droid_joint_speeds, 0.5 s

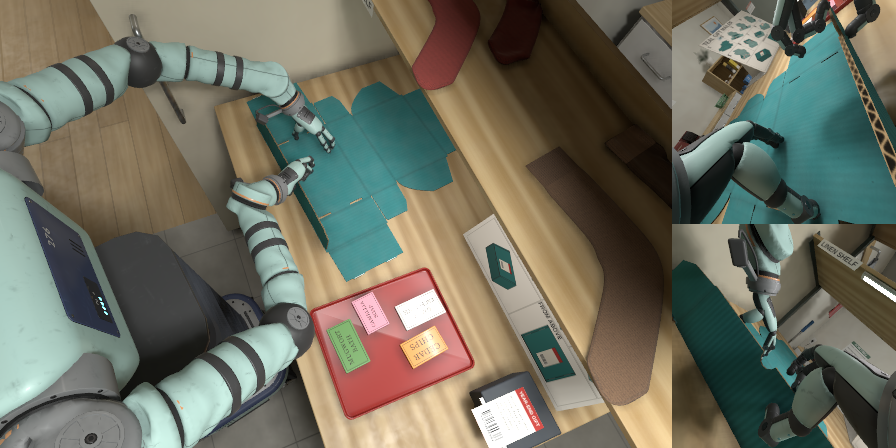R joints 57 5 -78 76 16 -78 108, 487 131 60, 37 10 -92, 89 24 38, 28, tips 15 11 90, 13 68 92, 5 36 63. L joints 60 44 -79 52 135 -42 -51, 576 239 13, 2 0 -100, -56 83 -1, 81, tips 14 6 103, 18 -89 104, 5 -90 104. Torso joints 348. Base. Camera 281 -315 912, 23 33 -92, 85 -53 2

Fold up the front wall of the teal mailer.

[-0.20, 0.37, 0.00, 0.64, 0.07, -0.26, 0.00, 0.65, -0.003, -0.002, 0.001, 0.000, 0.000, 0.000, 0.000, 0.000, 0.000, 0.00, 0.00, 0.00, 0.00, 0.00, 0.00, 0.00, 0.17, -0.003, 0.000, 0.000, 0.000, 0.000, 0.000, -0.001, 0.001, 0.003, -0.002, 0.000, 0.000, 0.000]
